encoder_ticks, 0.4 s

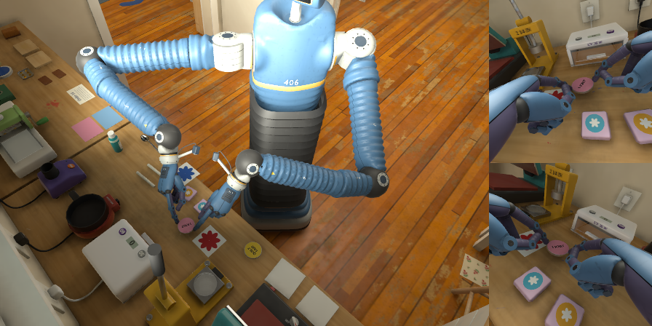R joints 104 88 -104 135 47 -55 98, 585 -394 25, 25 40 -88, 88 -47 4, 0, tips 35 90 107, 28 117 143, 6 30 68, -9 29 62. L joints 68 6 -67 105 38 -76 76, 617 -319 25, -11 -46 -88, -95 31 -4, 0, tips 34 -90 106, 27 -118 142, 6 -31 68, -9 -29 62. Torso joints 291. Camera 1165 -194 1008, -61 0 -80, 1 100 -1
3229,3049,859,3587,2580,1421,3167,0,35,90,107,28,117,143,6,30,68,-9,29,62,2821,2115,1288,3240,2477,1184,2916,0,34,-90,106,27,-118,142,6,-31,68,-9,-29,62,291

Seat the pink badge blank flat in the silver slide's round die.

3279,2962,851,3557,2575,1342,3246,0,35,90,107,31,116,143,6,30,67,-9,29,61,2858,2137,1320,3183,2577,1247,2797,0,34,-90,106,31,-116,142,6,-31,68,-9,-29,61,292
